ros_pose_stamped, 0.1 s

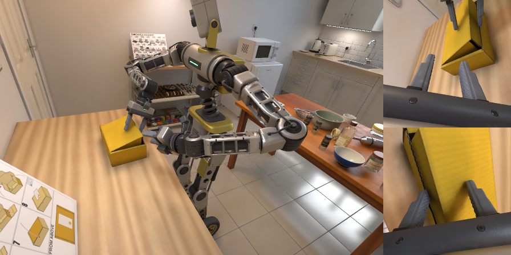R 407 20 950, 45 22 -87, 89 2 46, 59. L 389 207 1025, 42 -85 -31, -58 1 -82, 39. Base. Camera 578 805 1466, -44 -73 -53, -88 47 10
right_pose: {position: {x: 0.4075, y: 0.0196, z: 0.9499}, orientation: {x: 0.656, y: 0.709, z: 0.242, w: 0.092}}
right_gripper: {position: 0.0591}
left_pose: {position: {x: 0.3889, y: 0.2066, z: 1.0248}, orientation: {x: 0.387, y: -0.709, z: 0.589, w: 0.023}}
left_gripper: {position: 0.0390}
base: {forward: 0.0000, left: 0.0000, turn_left: 0.000}

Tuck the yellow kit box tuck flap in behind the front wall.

right_pose: {position: {x: 0.4081, y: 0.0189, z: 0.9459}, orientation: {x: 0.656, y: 0.710, z: 0.239, w: 0.092}}
left_pose: {position: {x: 0.3899, y: 0.2069, z: 1.0244}, orientation: {x: 0.387, y: -0.709, z: 0.590, w: 0.023}}
base: {forward: -0.0001, left: 0.0000, turn_left: 0.000}
